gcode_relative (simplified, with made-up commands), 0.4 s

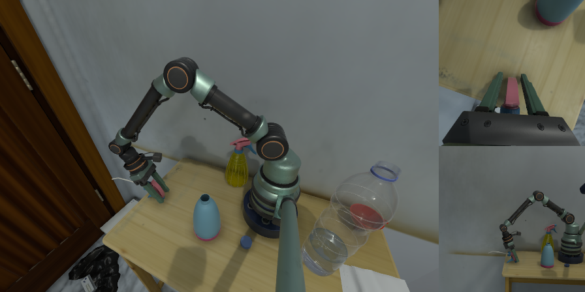R 368 100 27, -38 -10 -92, -28 96 1, 40. Camera 16 380 524, 33 -75 -57, -91 -41 0

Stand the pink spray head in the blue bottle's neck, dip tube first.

G91 G1 X4.7 Y1.3 Z-0.6 A3.2 B-10.8 C-0.4 S39.9
